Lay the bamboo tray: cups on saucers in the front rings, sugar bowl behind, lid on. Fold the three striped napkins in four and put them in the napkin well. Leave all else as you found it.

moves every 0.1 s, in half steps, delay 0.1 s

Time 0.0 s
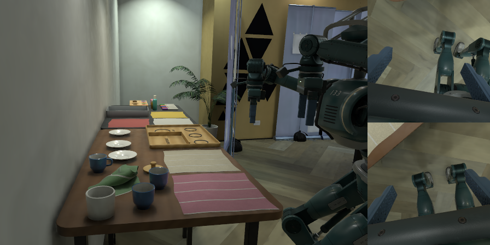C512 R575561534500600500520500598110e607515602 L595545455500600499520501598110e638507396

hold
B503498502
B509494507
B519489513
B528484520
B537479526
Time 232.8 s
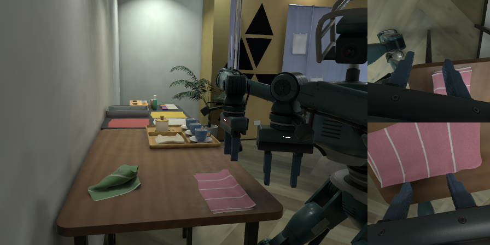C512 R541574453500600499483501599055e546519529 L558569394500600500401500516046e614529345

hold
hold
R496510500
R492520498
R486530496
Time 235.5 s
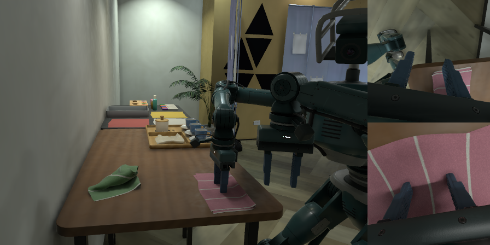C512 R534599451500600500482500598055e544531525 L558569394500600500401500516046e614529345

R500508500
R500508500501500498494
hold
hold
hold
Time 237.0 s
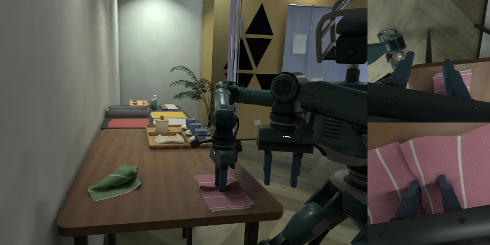C512 R534599451500600500482500598028e544532525 L559569394500600500401500516046e614529345

R499506502503500499494
L500500500
R500508500500500500495
hold
R501506503500500500495
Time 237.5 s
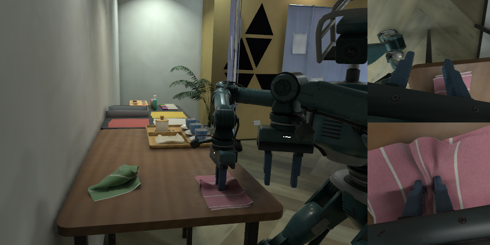C512 R534599450500600500482500598018e544532525 L559569394500600500401500516046e614529345

hold
R499508502503500499493
R499508502503500499493
hold
R500508504
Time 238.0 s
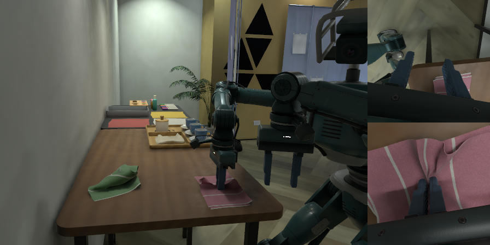C512 R534599450500600500482500598005e544532524 L559569394500600500401500516046e614529345

hold
hold
hold
R500506504
hold
R501508503
hold
hold
hold
hold
hold
R499506502
hold
R501508503
hold
hold
hold
hold
hold
hold
R499506502
hold
R501508503
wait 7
R501506503
hold
R499508502
hold
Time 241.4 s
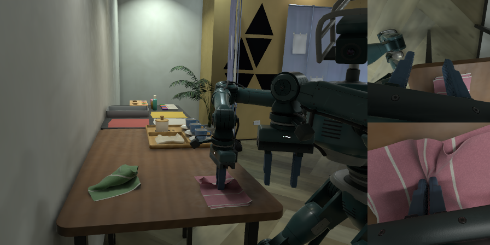C512 R534599450500600500482500598005e544532525 L559569394500600500401500516046e614529345

hold
hold
hold
hold
hold
R501506503
hold
R499508502
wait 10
R501506503500500500500
R501504503
R499502502
R499498502
R499494502
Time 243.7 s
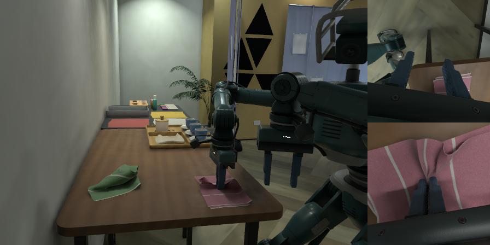C512 R534599451500600500482500598005e544532525 L559569394500600500401500516046e614529345

R500488500500500500495
R500482500
R500478500
R500474500
R500472500
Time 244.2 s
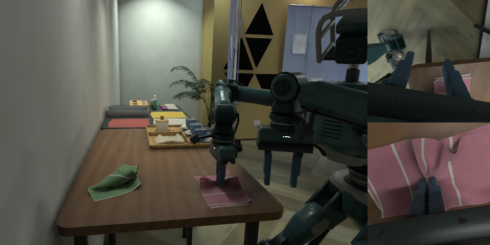C512 R534595451500600500482500598003e544530525 L558569394500600500401500516046e614529345

R499468502
R499464502
R497462501
R498460499
R500462500
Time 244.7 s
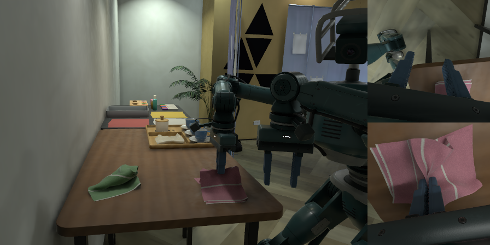C512 R533585451500600500482500598003e545526526 L558569394500600500401500516046e614529345

R499460502
R499460502
R499460502
R497462501
R497462501
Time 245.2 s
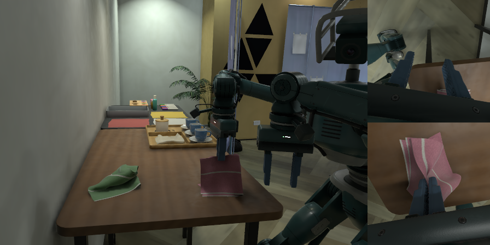C512 R533575451500600500482500598003e546521526 L558569394500600500401500516046e614529345

R499464502
R497468505
R492470509
R488468516
R486468527
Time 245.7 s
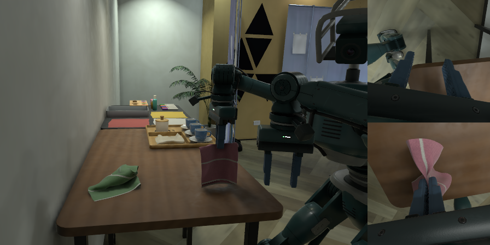C512 R532566453500600500482500598003e547517526 L558569394500600500401500516046e614529345

R481468535
R476470544
R473474549
R473478554e508490542
R473484554
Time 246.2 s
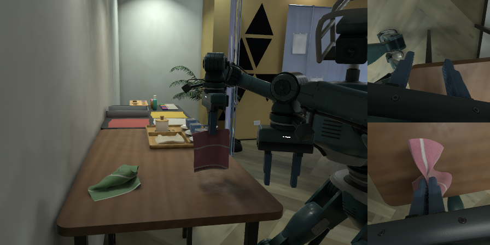C512 R526558464500600500482500598003e548514534 L558569394500600500401500516046e614529345

R474490555
R471494560
R468496565
R466496568
R464496576
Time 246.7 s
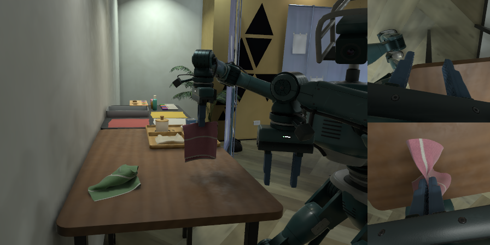C512 R518555480500600500481500598003e549515545 L558569394500600500401500516046e614529345

R464498581
R462498584
R459498585e517502542
R462498584
R462496584
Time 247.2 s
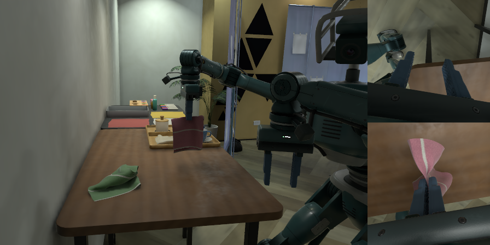C512 R507555501500600500481500598003e553517558 L558569394500600500401500516046e614529345

R463498582
R466498577
R469498572
R470498566500500500500
R472500558
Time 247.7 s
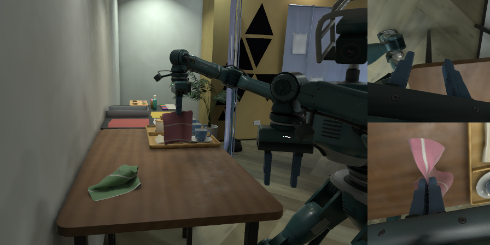C512 R497554522500600500481500598003e556519566 L559569394500600500401500516046e614529345

R477500551
R481500540
R488500528
R494500515
hold
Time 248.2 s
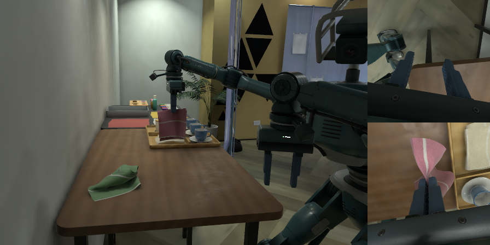C512 R492554533500600500481500598003e556519567 L558569394500600500401500516046e614529345

hold
hold
hold
hold
hold
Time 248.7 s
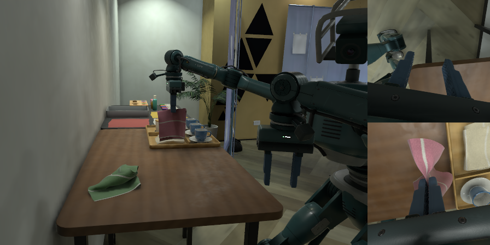C512 R492554533500600500481500598003e556519567 L558569394500600500401500516046e614529345

hold
hold
hold
hold
B500499500
B500495500
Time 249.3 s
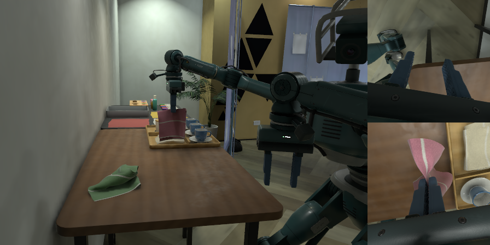C512 R492554533500600500481500598003e556519567 L558569394500600500401500516046e614529345

B500490500
B500485500
B499481499
B499477499
B499473499
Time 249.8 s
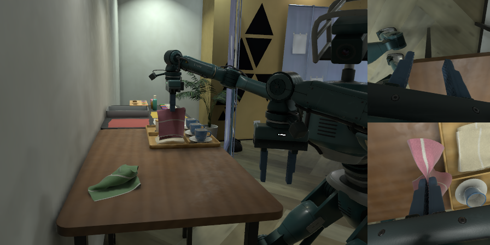C512 R491554539500600500482500598003e556519573 L557569400500600500401500516046e613529351

B500470499
B500467499
B499465499
B499463499
B499463499
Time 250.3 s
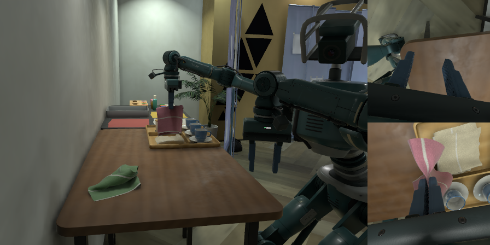C512 R488554556500600500482500598003e553519590 L554569417500600500401500517046e609529368

B499463499
B499463499
B499464499
B499467500
B499469500
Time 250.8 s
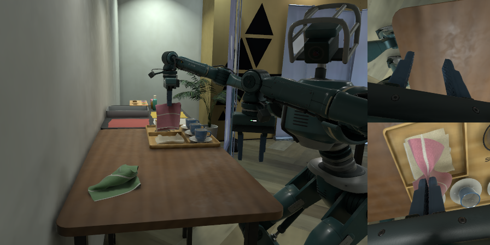C512 R485554577500600500482500598003e550519610 L551569437500600500401500517046e606529388

B500472499
B500476499
B500480499
B499484500
B499489500
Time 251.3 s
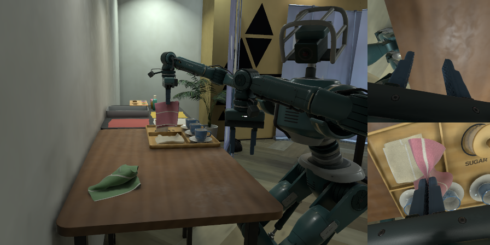C512 R483554591500600500482500598003e548519624 L548569451500600500401500517046e603529402

B500494500
hold
hold
hold
hold
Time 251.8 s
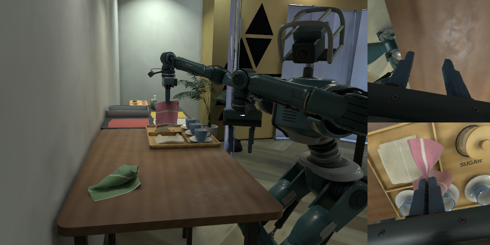C512 R483554594500600500482500598003e548519627 L548569454500600500401500517046e603529405

hold
hold
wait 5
R503506499
R505510499
R505516499
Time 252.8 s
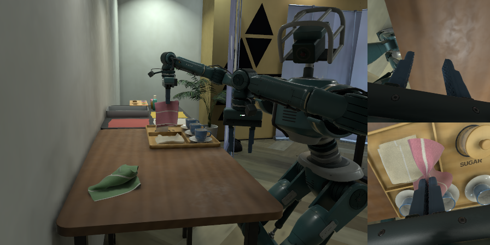C512 R483554594500600500482500598003e548520628 L548569454500600500401500517046e603529405

R505518499500498500500
R505522496
R503522495
R502524492503500499500
R502526489504500500500
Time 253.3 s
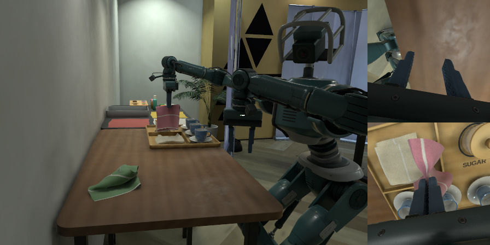C512 R484559593500600500481500598003e548522630 L548569454500600500401500517046e603529405

R501528487509500501500
R500528484511500502500
R501528479512500503500
R500526477512500503500
R499526474514500504500
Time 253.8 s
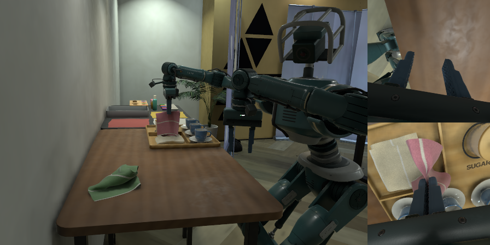C512 R485567589499600508482491598003e547524628 L548569454500600500401500517046e603529405

R500526472515500502500
R501526470517500503500
R501528470517500503500
R501528470517500503500
R501530470519500504500
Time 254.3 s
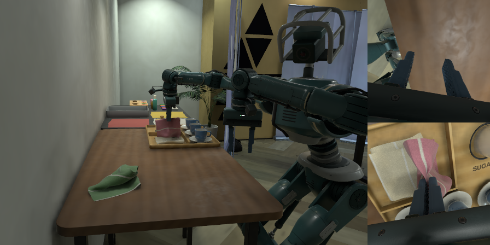C512 R485575581496597524482476595003e542525619 L548569454500600500401500517046e603529405

R501530470521500503500
R501530470521500503500
R501530470520500502500
R503530472519500504500
R505528473519500504500
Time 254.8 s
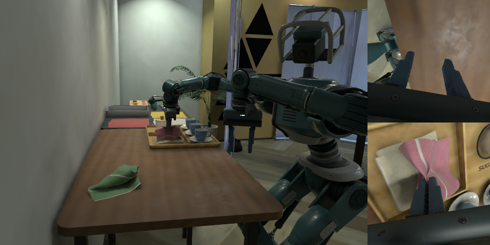C512 R485582574493591540483459590003e538527610 L548569454500600500401500517046e603529405

R504526474519500504500
R503524476517500503500
R502520478515500502500
R502516480511500502500
R503512483506500501500
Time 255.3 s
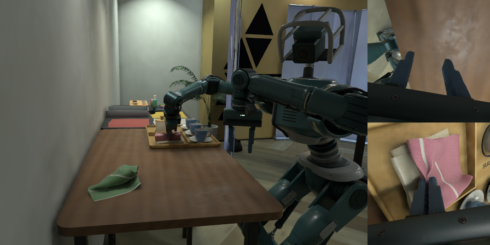C512 R486589567490583554485445582003e535530598 L548569454500600500401500517046e603529405

R503510488504498500500
R502508489504498500500
hold
hold
hold
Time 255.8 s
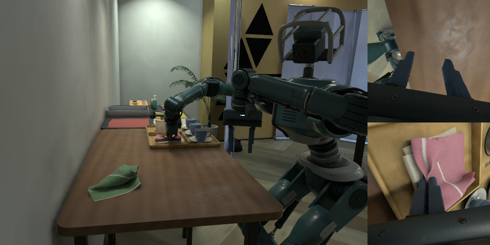C512 R487591564489581558485441579003e535531594 L548569454500600500401500517046e603529405

R500500500500500500524
R499498502
R500496504e502488501
R500496504e501486498
R500492500e502484497
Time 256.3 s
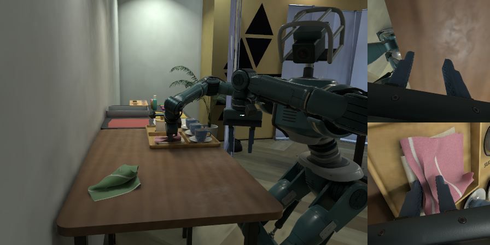C512 R487591565489581558485441579027e535530594 L548569454500600500401500517046e603529405

R500490496e501484491
R501484491
R502482489
R504482486497502501500
R503480483496502500500
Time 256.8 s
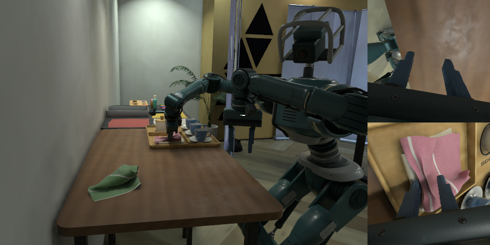C512 R487587563489581558485441579027e535527592 L548569454500600500401500517046e603529405

R502480480494500499500
R503480479490500497500
R504478481488500497500
R503478488487500499539
R504478498485500498500
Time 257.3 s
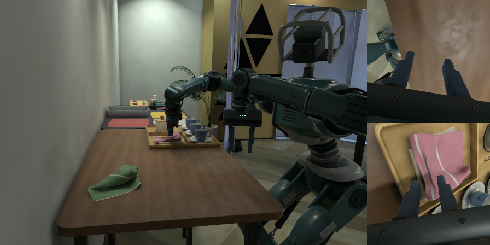C512 R488581558491586551484448584027e536524591 L548569454500600500401500517046e603529405

R506476506483500497500
R511474516479500497500
R516472524474500496500
R519472530471500494500
R520472533471500494500
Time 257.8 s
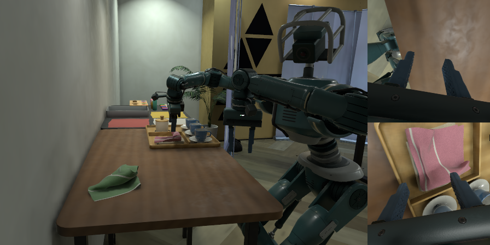C512 R491575561493594533483466593066e538521603 L548569454500600500401500517046e603529405

R521472536471500494500
R521474536471500494500
R522476534474502494500
R519478530477502496500
R513482524483500497500
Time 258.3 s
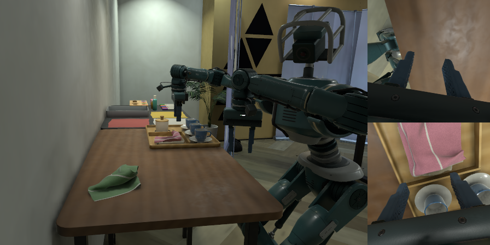C512 R496568571499600508482492598066e544521623 L548569454500600500401500517046e603529405

R509488517488500497500
R505494508494500499500
hold
hold
hold
R495512504
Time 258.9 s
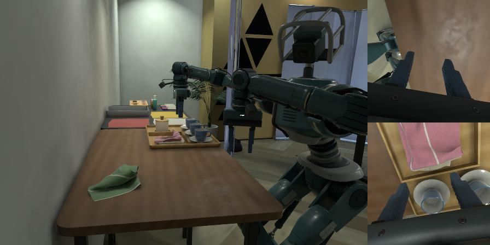C512 R498565574500600500482500598066e548522629 L548569454500600500401500517046e603529405

R493524508
R489532510
R487538511
R484544511
R484544511
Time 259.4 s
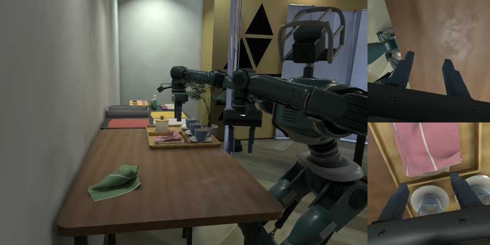C512 R496573576500600500482500598066e548526630 L548569454500600500401500517046e603529405

R487546511
R488544509500498500500
R489540507
R493532503e498506499
R499528502
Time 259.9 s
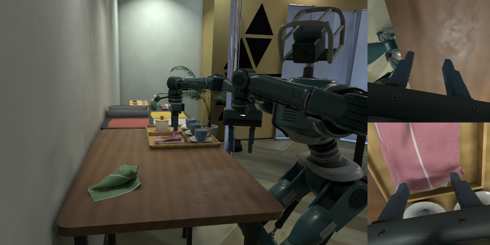C512 R492583578500600500482500598066e547530630 L548569454500600500401500517046e603529405

R502524501
R506526501
R509526501
R511524502
R512520503
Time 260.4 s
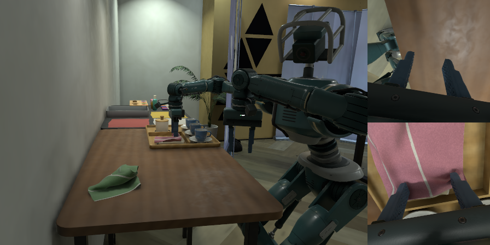C512 R493590578500600500481500598066e547532631 L548569454500600500401500517046e603529405

R510518503
R508516502
R506510501
R504506500
R503504499
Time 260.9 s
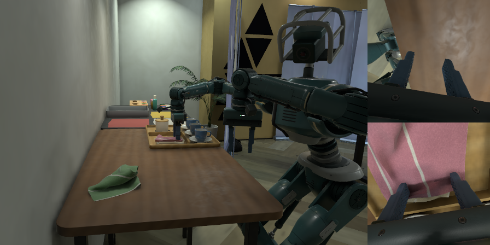C512 R495595579500600500481500598066e548534633 L548569454500600500401500517046e603529405

hold
hold
hold
R500494500
R500488500
R501478498
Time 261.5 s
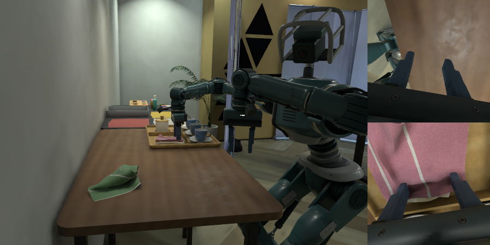C512 R496595579500600500481500598066e548534633 L548569454500600500401500517046e603529405

R502470497
R500462496
R501460494
R501460494
R500462493500500500478
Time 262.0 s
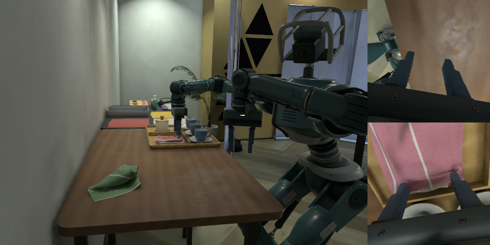C512 R496586578500600500482500598066e548531633 L548569454500600500401500517046e603529405

R498464492
R501466491
R500466488
R499464486
R498466485e495478485
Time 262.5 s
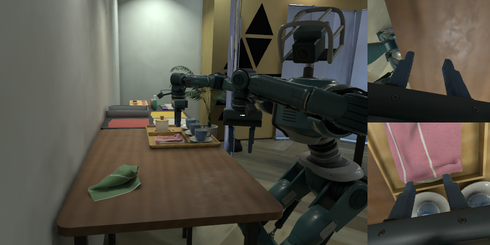C512 R496577576500600500482500598044e548528631 L548569454500600500401500517046e603529405

R499470486
R499476490
R498484492
R499492495
hold
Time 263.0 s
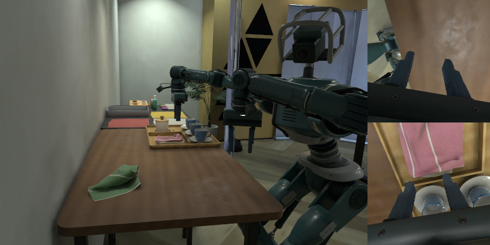C512 R496570572500600500482500598044e547524628 L548569454500600500401500517046e603529405

hold
R500500500
R500500500498502499505 L497500501500500500490
R499500495498506499500 L492502502499504502500
R496502491499510497500 L484502504498510503500
R497502486499514497500 L475502506496514502500
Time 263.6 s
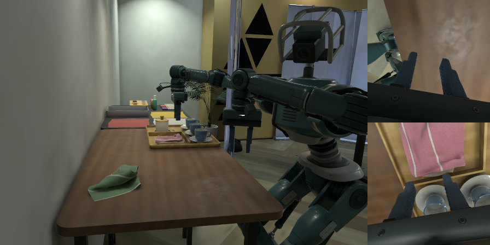C512 R496569572500600499483501599044e546523627 L547569454499600500402499518036e602529405

R496504484498516499500 L470504508495516504500
R494504483498518499500 L468506511497518505500
R493502480498522499500 L463504511496520507500
R493502477497524498500 L461504511494522506500
R493502477497524498500 L458506512494524506500
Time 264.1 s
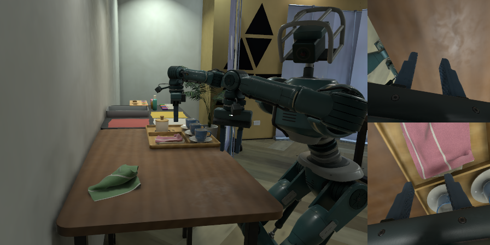C512 R494570567502600498500502600049e544524624 L539570457495600497406496534036e596529408

R493504477497526498500 L455506513496526507500
R492504474497526498500 L453506512495526509500
R491504472497528498500 L451506515493526508500
R491504472497530498500 L449506516493528508500
R491504472497532498500 L447506515493528508500
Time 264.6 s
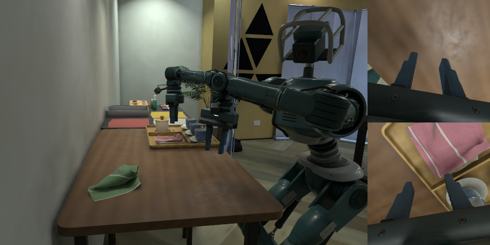C512 R492571560503600494524505597049e542524619 L527572460488599493417494555036e588529413

R490504471497532498500 L447506515494530510500
R489504468495532497500 L446506517494530510500
R491504469495532497500 L446506517493530508500
R491504469496532500500 L445506518493530508500
R491504469497532498500 L446506517492530509500
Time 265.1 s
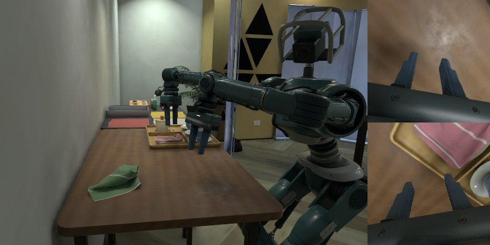C512 R490572552504599490552507585049e539525613 L512573464479597492436492576036e580530420

R488504470497532498500e496494479 L449506516494528510500
R489504468495532497500 L449506516495528509500
R491502469495534497500 L450506517493528508500
R490504471497532498500 L451504515493528508500
R490504471497532498500 L453504516495528509500
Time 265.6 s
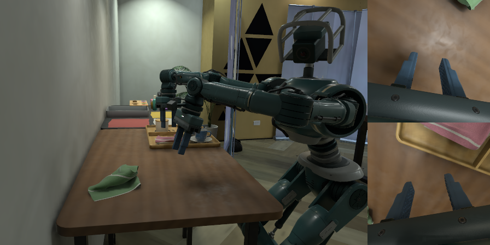C512 R487573544502599485575508565049e538524607 L498575469470595493459494591036e573531426

R490504471497530498500 L454504515495524509500
R490504473497528498500 L457504514495522509500
R492504474497528498500 L462504513494522506500
R492504474497528498500 L465504512495520504500
R491502476497526498500 L468504511497518505500
